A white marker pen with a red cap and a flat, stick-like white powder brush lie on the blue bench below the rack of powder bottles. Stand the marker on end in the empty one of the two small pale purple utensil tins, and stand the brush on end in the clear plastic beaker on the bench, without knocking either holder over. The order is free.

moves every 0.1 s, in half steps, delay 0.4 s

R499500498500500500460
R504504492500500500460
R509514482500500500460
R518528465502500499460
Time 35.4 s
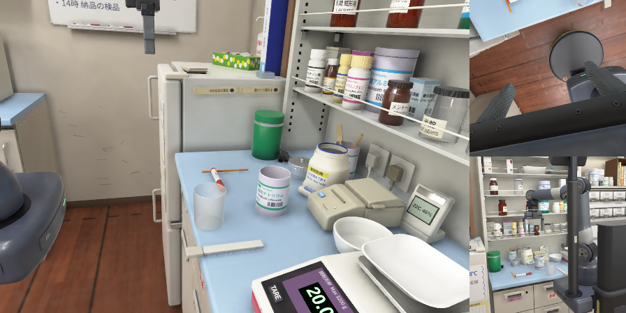C522 R450513436500600499525499403110e396446372

R525544446501500497466
R533558433
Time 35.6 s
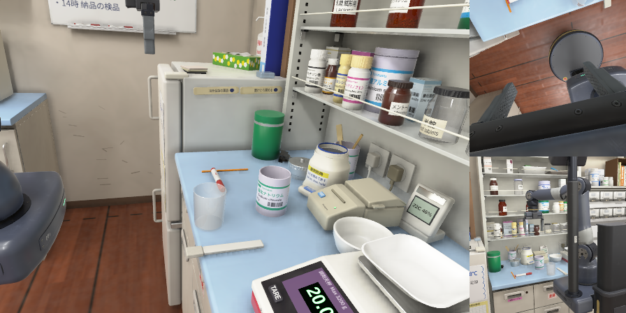C522 R450514436500600499525499403101e396446372

R537566427501500496500
R539568425502500493500
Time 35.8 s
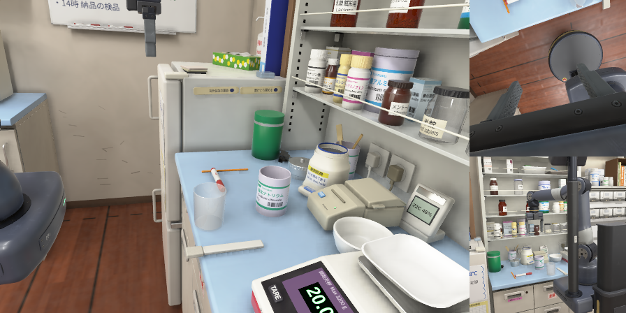C522 R452516433500600499525499403083e396446372

R541570424501500491500
R539572426499500492500
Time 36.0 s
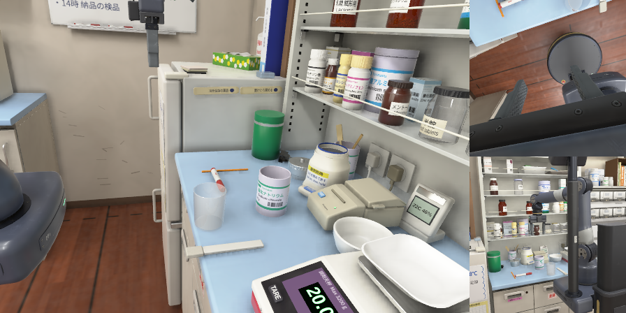C522 R455521427501600500525500403065e395446370

R539574426500500494500
R539576426502500493500
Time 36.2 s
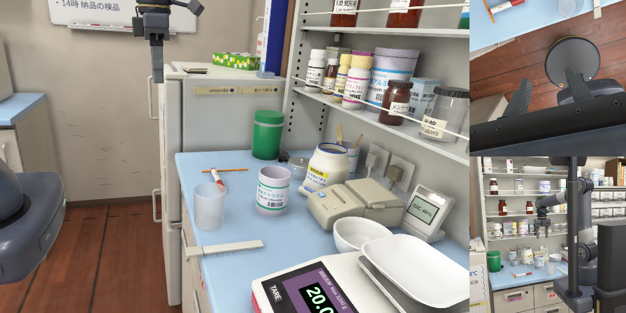C522 R459529419502600501525500403054e394446369

R539576431501500491500
R536576434499500492500
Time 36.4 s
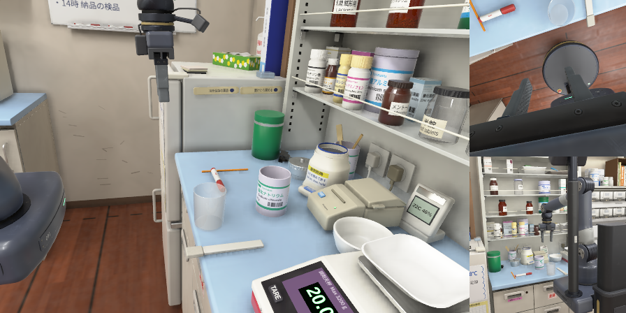C522 R463537411505600501525500403054e394446369

R537580433500500494500
R537584438502500493500
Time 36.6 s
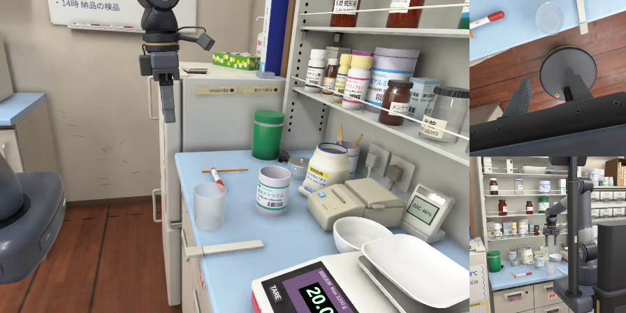C522 R468545403507600502525500403054e397446369

R536586442501500491500
R532588448
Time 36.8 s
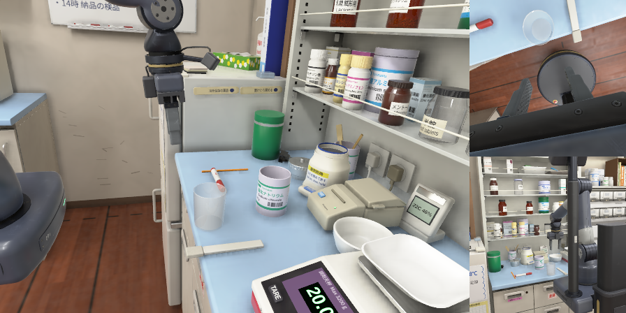C522 R472554396510599502525500403054e400446370

R529592453501500496500
R526590462501502496500
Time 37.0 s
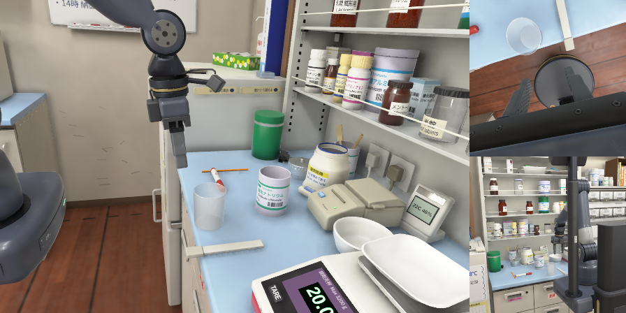C522 R476563389512599503525500403054e407447371

R519578473
R510558486499500498500
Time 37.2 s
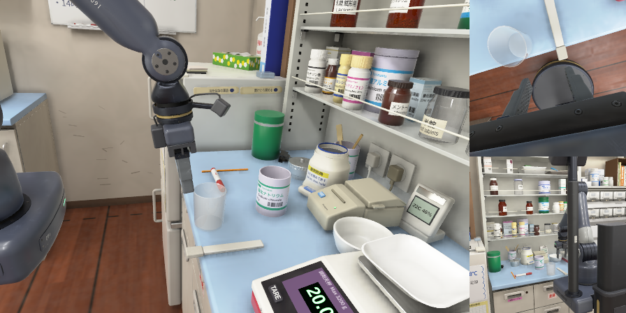C522 R479572383515599504525500403054e415449371

R505538496
R502522499
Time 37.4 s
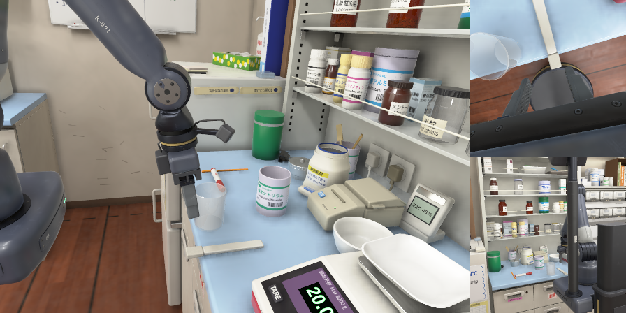C522 R482582378516599504525500403054e425453370

hold
hold
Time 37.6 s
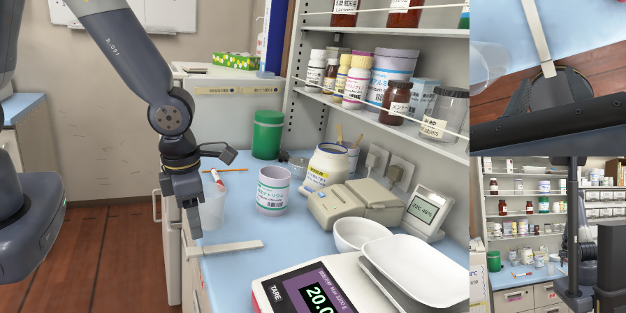C522 R484590376516599504525500403054e434457370

hold
hold
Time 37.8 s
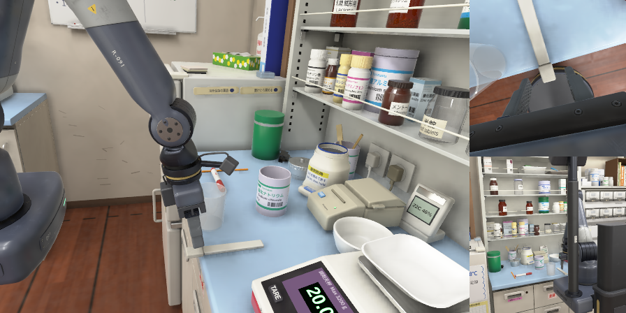C522 R485594375517599504525500403054e438460370

R499506503
R499514504
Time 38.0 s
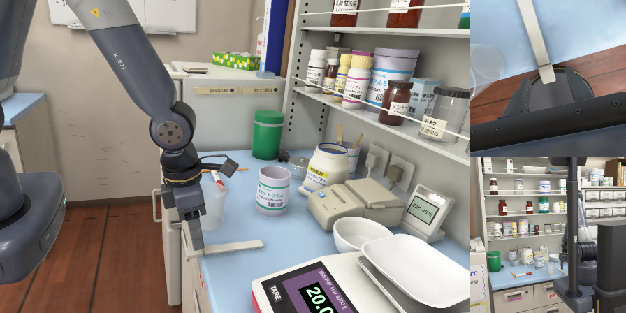C522 R485595375517598504525500403054e439460370

R499526504
R501532502
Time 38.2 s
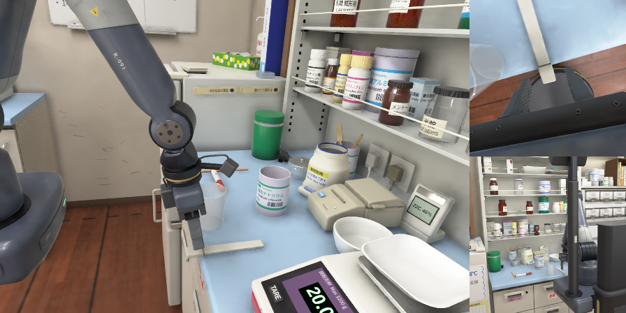C522 R485594375517598504525500403054e439460370

R503532501
R500526500500500500460
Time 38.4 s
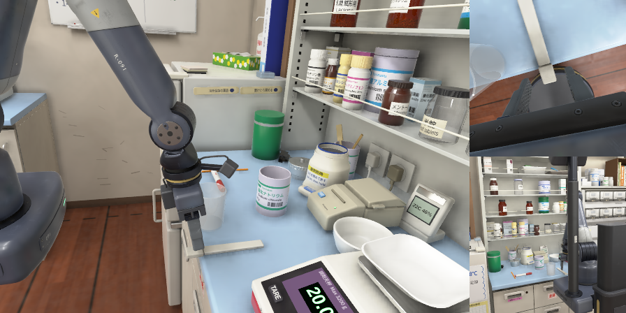C522 R485595376517598504525500403054e440461370

R500516500500500500460
R500508500500500500460
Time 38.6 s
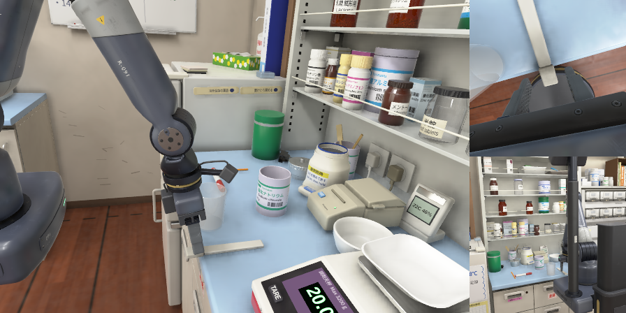C522 R485599376517598504525500403054e442462371

R500504500500500500461
hold
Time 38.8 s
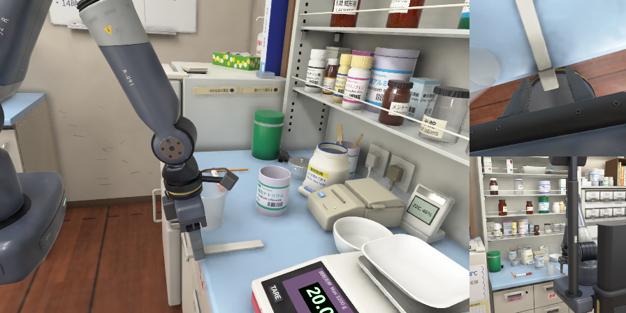C522 R485602376517599504525500403053e445465371

hold
hold
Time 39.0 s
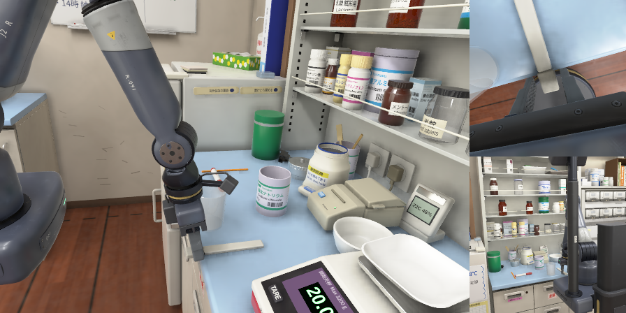C522 R485604377517599504525500403035e447466371

hold
hold
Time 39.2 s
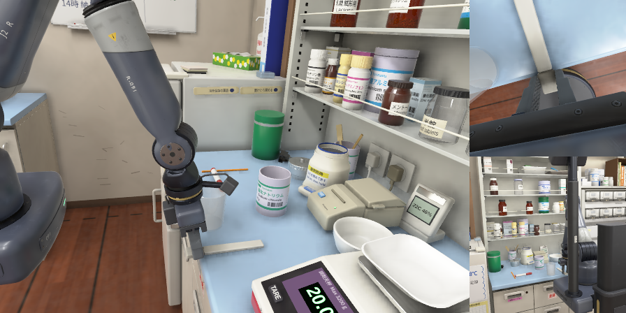C522 R485604377517599504525500403025e448467372

R497482499
R499462498498498501500
R501432491490488507500
R502410480476478516500
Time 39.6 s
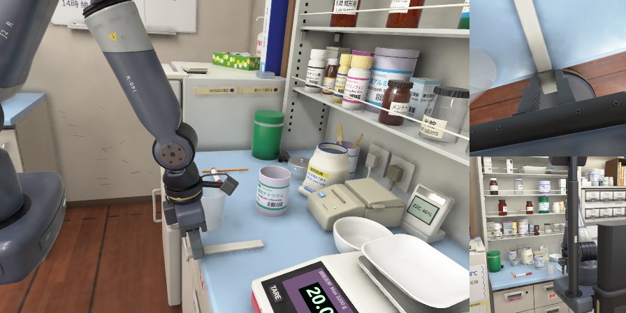C522 R485604377517599504525500403025e448467372

R506396473464468524500
R512396473455462529500
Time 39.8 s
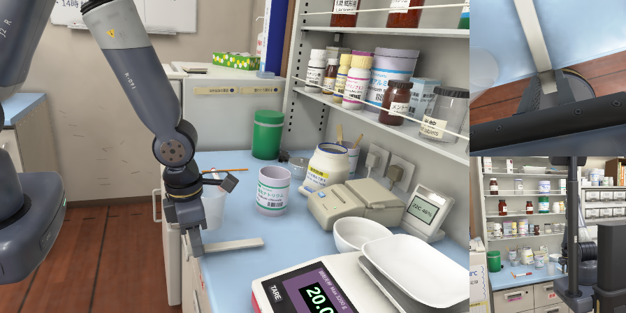C522 R485601377517599504525499403025e447466371

R516394478450458533500
R515398489450458533500
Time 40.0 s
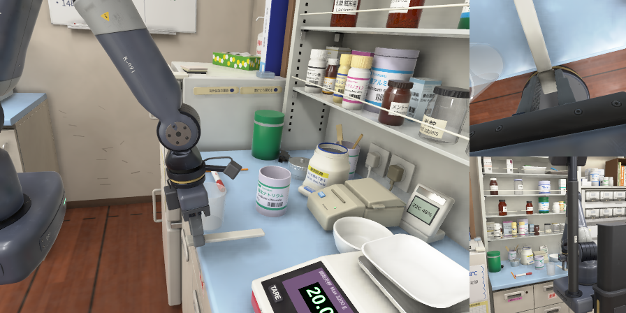C522 R486593375513599499531495405025e441462371

R513404502449458531500
R513412515449458531500
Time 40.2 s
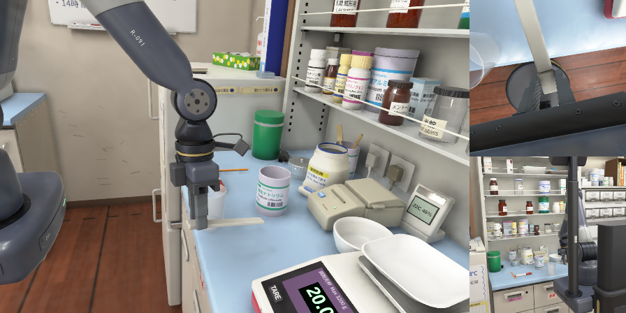C522 R486582372504599486544485411025e434458372

R514420525450456533500
R514432536450456533500
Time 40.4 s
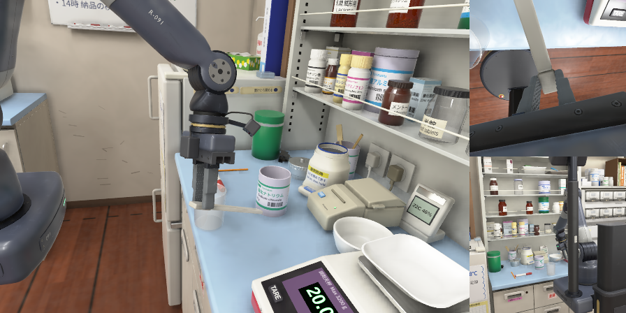C522 R488571370496594468560476423025e432456375

R512442544450456533500
R511452553450456533500
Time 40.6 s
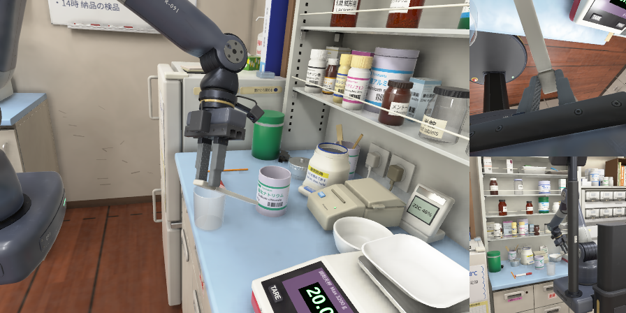C522 R490560371492586450573471439025e432457378

R509464560450458533500
R505476568452458532500
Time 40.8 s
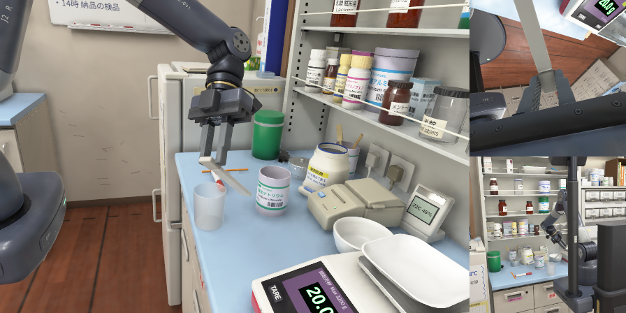C522 R492552374492574434585471457025e433459384

R492490568459464528500
R482500562465470522500
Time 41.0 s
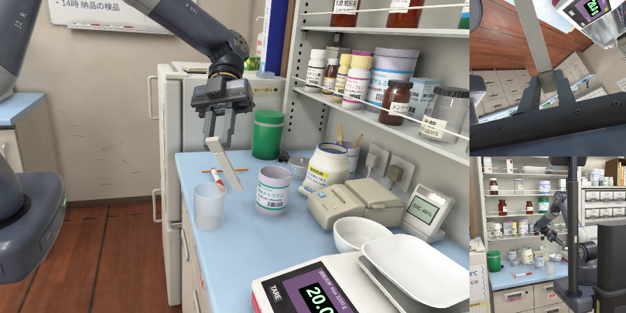C522 R493546380496560420594476477025e435461390

R479512540479482513500
R483518518
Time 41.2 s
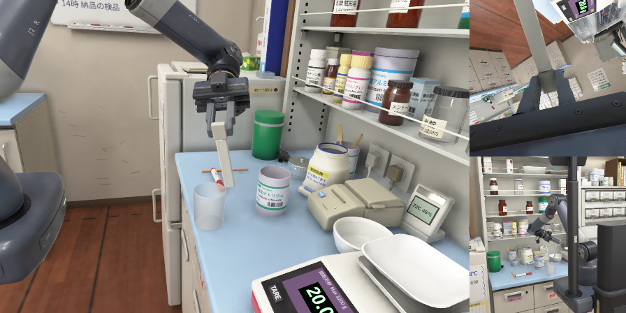C522 R494542387503544410599485496025e437465398

R490512503
R496504499
